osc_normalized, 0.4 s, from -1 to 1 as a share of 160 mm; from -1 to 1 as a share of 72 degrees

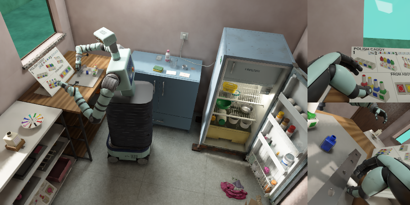R 553 -385 796, 2 16 -99, 12 98 16, 27, tips 13 19 104, 20 59 105, 6 59 106. L 545 28 929, 39 -81 -45, -86 -13 -50, 37, tips 13 -14 104, 18 -64 105, 4 -64 105. Base. Camera -283 1532 2125, 2 -74 -67, -100 -5 3

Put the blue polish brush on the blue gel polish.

[-0.001, 0.011, -0.070, 0.000, 0.000, 0.000, 0.33, 0.000, 0.000, 0.000, 0.000, 0.000, 0.000, 0.000, 0.000, 0.000, 0.000, 0.000, 0.000, 0.000, 0.000, 0.000, 0.07, 0.000, 0.000, 0.000, 0.000, 0.000, 0.000, 0.000, 0.000, 0.000, 0.000, 0.000, 0.000]
